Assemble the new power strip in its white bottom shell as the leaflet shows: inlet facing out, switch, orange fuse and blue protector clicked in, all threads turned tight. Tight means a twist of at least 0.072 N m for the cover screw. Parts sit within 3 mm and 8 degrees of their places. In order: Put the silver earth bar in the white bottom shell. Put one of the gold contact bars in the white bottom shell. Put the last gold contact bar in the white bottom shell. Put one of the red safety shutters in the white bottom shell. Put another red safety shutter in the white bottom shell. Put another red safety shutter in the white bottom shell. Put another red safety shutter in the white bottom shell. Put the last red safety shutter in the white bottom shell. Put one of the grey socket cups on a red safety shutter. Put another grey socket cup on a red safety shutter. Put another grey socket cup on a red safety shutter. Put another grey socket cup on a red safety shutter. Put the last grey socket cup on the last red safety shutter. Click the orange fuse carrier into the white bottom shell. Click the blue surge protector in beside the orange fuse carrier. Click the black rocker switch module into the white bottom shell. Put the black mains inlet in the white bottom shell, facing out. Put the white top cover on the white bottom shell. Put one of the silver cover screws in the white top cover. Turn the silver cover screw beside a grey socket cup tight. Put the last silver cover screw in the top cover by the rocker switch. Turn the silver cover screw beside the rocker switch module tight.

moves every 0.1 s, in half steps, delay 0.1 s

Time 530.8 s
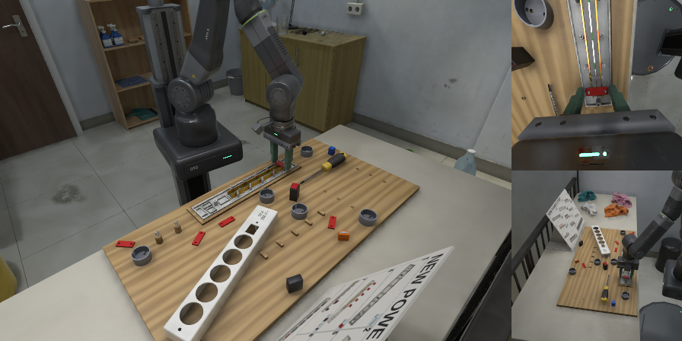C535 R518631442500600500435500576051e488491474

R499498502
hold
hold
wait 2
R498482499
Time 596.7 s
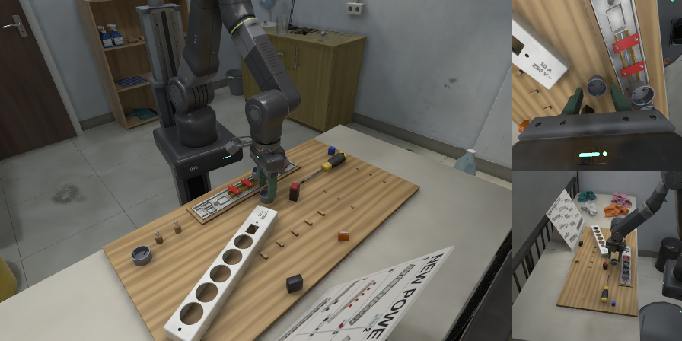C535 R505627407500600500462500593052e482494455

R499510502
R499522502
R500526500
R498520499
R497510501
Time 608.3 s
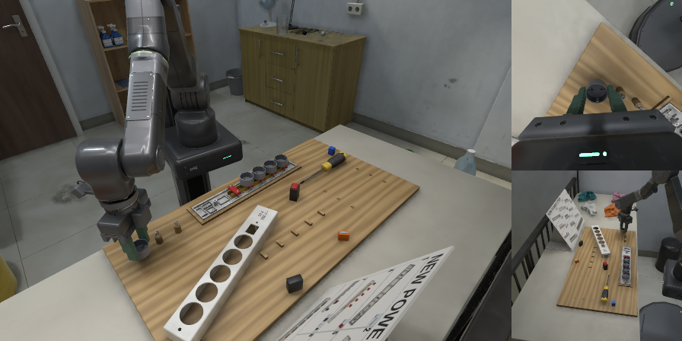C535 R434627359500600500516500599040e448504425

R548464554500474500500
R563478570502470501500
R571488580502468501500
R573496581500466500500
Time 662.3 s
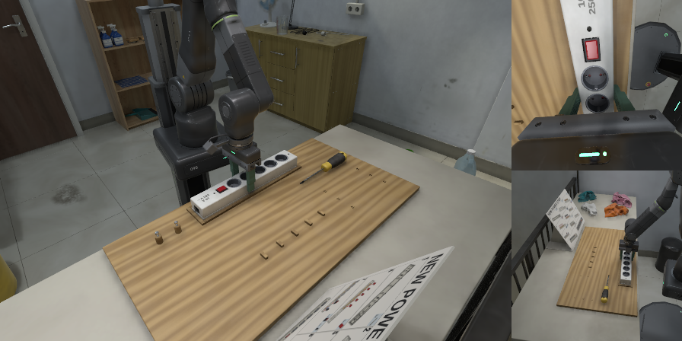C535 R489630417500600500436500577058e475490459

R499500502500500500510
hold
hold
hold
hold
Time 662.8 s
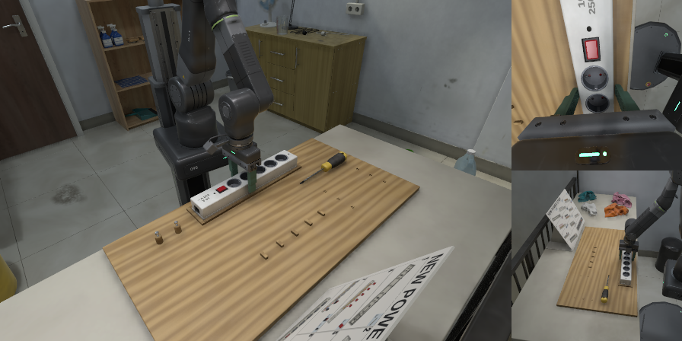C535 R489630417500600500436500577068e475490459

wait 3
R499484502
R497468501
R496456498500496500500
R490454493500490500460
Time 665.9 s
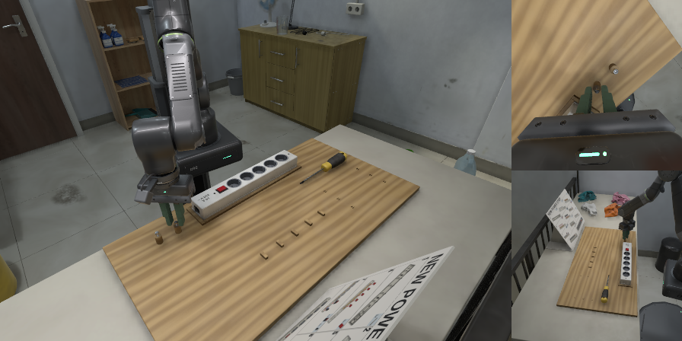C535 R450628378500600500400500508018e456497436

R501498503500500500482
hold
hold
hold
hold
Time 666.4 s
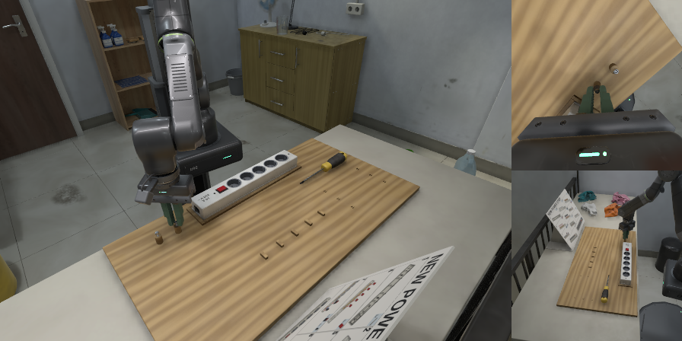C535 R450628379500600500400500508008e456497436

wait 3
R499486502
R499472502
R501464503
R503462503500494500500
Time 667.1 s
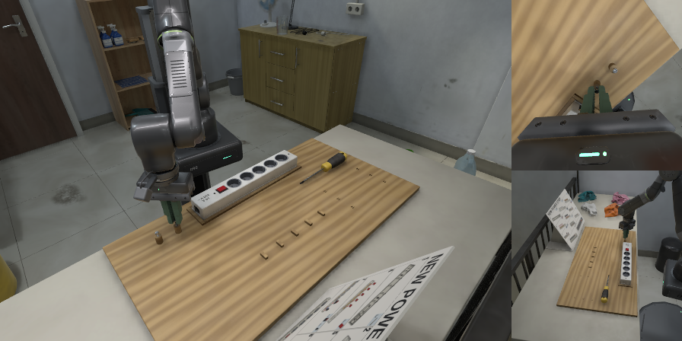C535 R450625378500600500400500508008e455496438

R508452510500470500500
R520446520500442500500
R539450540500420500500
R556464556500406500500
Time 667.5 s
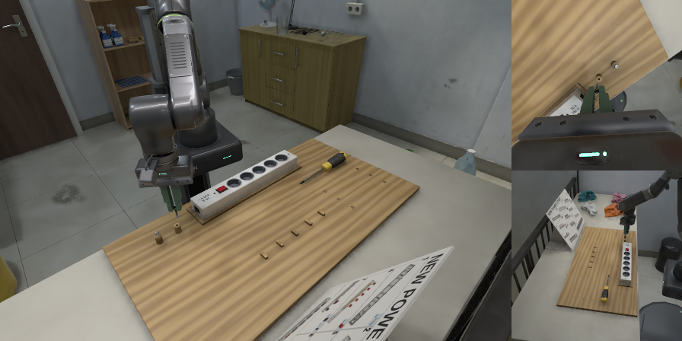C535 R452615380500600500401500486008e455491446

R569480566500400500500
R573492568500400500500
R570496564501400498500
R564498562503400499500
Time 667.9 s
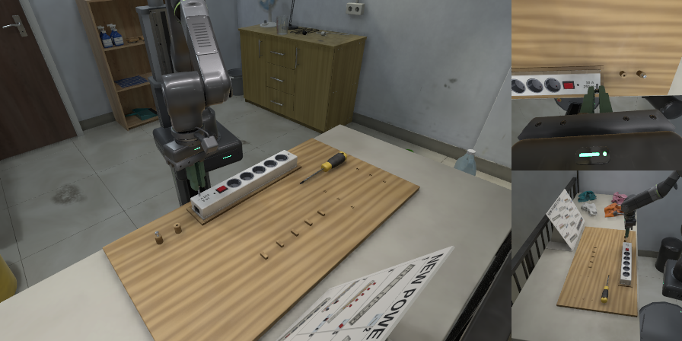C535 R465610393499600500435499424008e458486458

R561500560500400500500
R562500558500398500500
R560498557501398498500
R559498555503398499500
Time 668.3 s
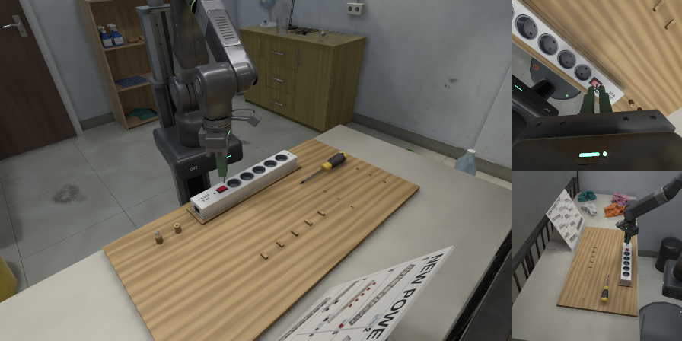C535 R479610406499600500504500400008e462484467

R559500555501400498500
R560500557501400498500
R560500557500398500500
R562498558500398500500
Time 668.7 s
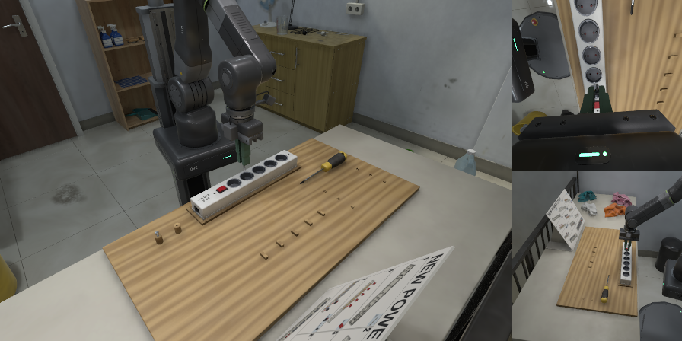C535 R492610418500600500572500430008e464483473

R564498562501400498500
R568500563503402499500
R573500568503406499500
R576502571501414498500
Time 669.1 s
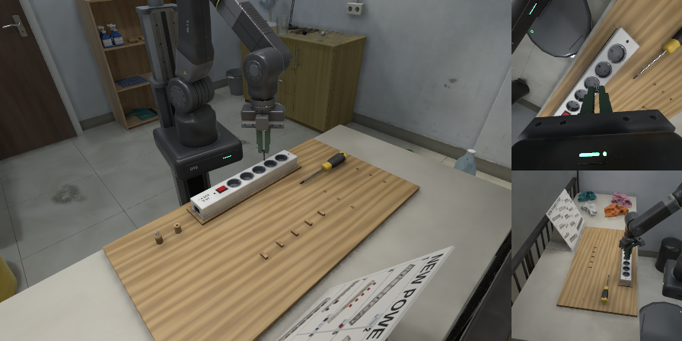C535 R506610431499600500600501498008e467483479

R573508568501418498500
R563514559501424498500
R540520538503444499500
R517522516500466500500
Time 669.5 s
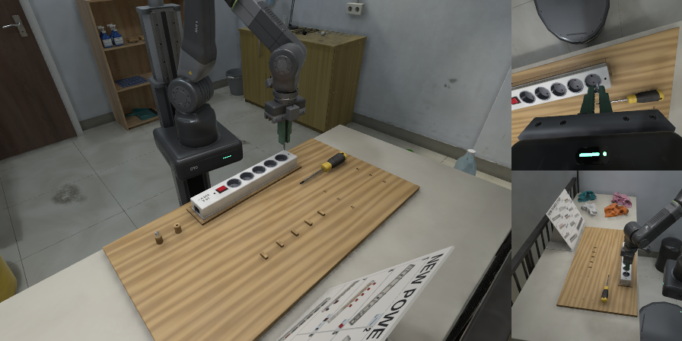C535 R523612446500600500579500561008e475484483

R505514502500484500500
R500504500
hold
hold
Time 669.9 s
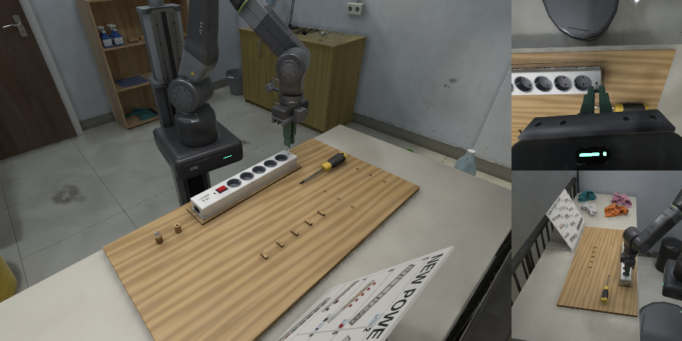C535 R524615447500600500572500569008e477485482

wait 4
R496500498
hold
hold
hold
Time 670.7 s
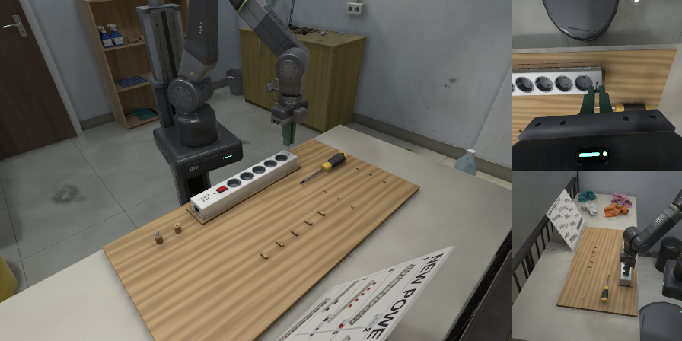C535 R524615447500600500572500569008e477485482

hold
R500504500
R500508500501500498500
R498510499
R498510499
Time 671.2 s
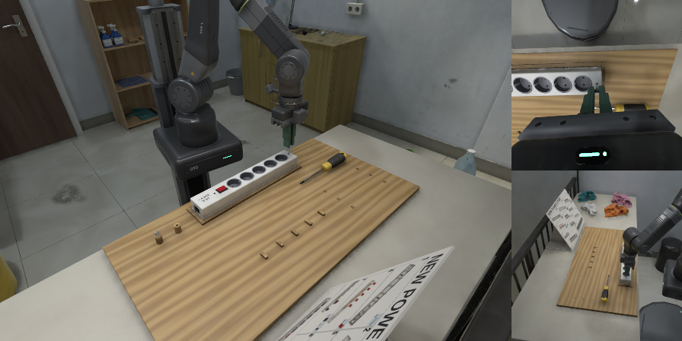C535 R524616447500600500572500569008e478485482

R498510499
R497510501
R497510501
R500508500
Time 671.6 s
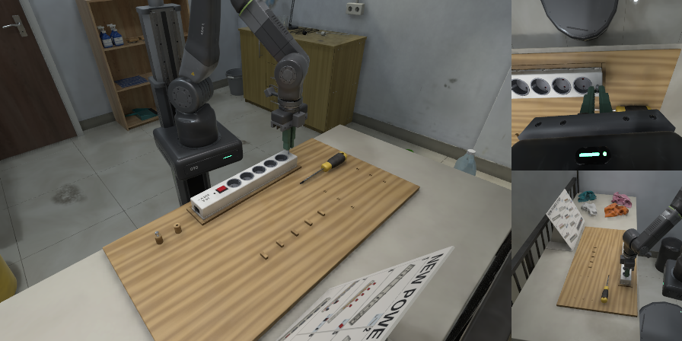C535 R524619447500600500572500569008e480486481

R500508500
R498510499
R497510501
R497510501
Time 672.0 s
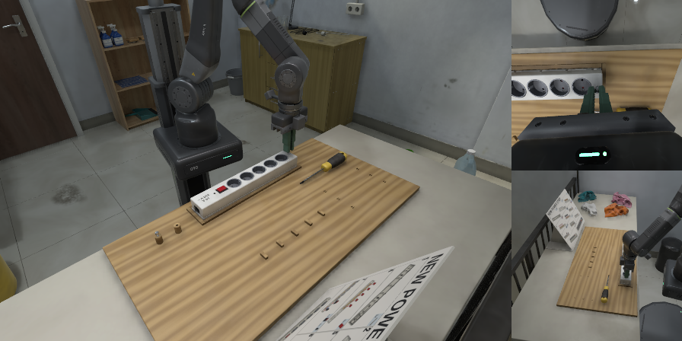C535 R524621447500600500572500569008e481487480

R497508501
R498508499
R500508500
R500506500
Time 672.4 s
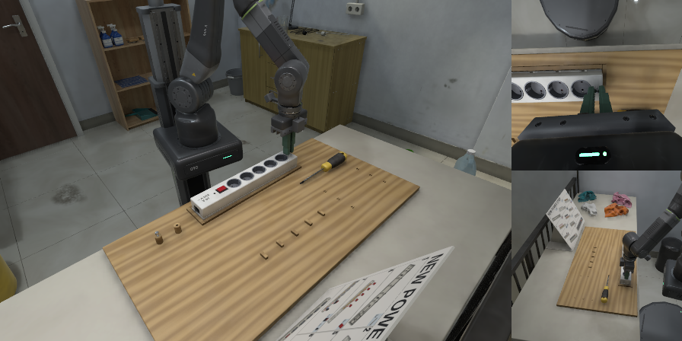C535 R524623447500600501572499569008e484488479

hold
hold
hold
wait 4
R498500499500550500500
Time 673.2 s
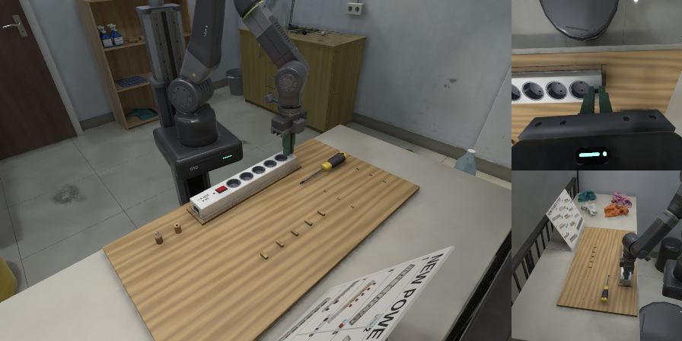C535 R524623447500600500572500569008e484488479

R498500499500600500500
R498500499498618499500
R498500499498620499500
R498500499500620500500
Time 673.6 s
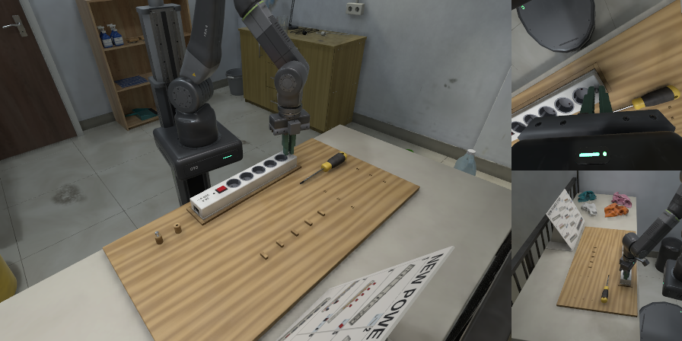C535 R524624447500600500600500507008e484488479

R498498499500620500500
R498498499500622500500
R498500499500622500500
R500498500500620500500
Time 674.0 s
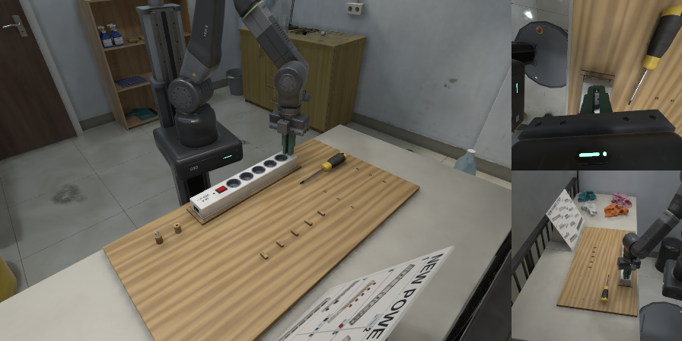C535 R524624447500600500568500426008e484488479

R500498500500620500500
R500498500500620500500
R498498499500620500500
R498498499500622500500
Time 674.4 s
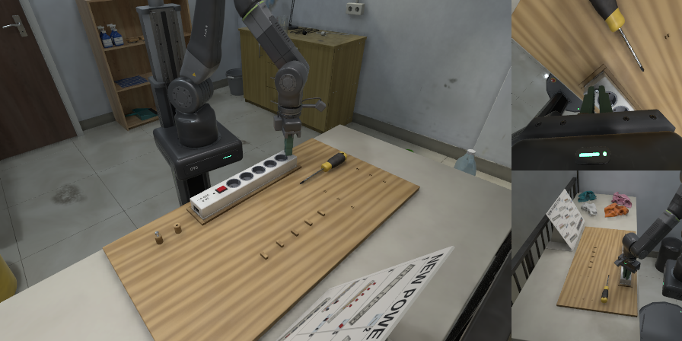C535 R524624447500600500486500401008e484488479

R498498499498622499500
R498500499498620499500
R500498500498620499500
R500498500500622500500
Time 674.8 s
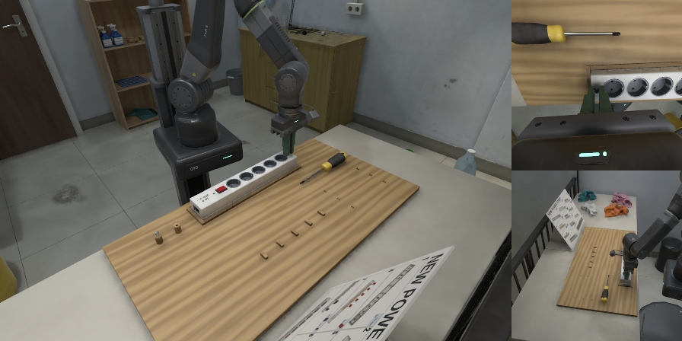C535 R524624447500600500420500440008e484488479

R498498499500622500500
R498498499500620500500
R498498499498620499500
R498498499498620499500
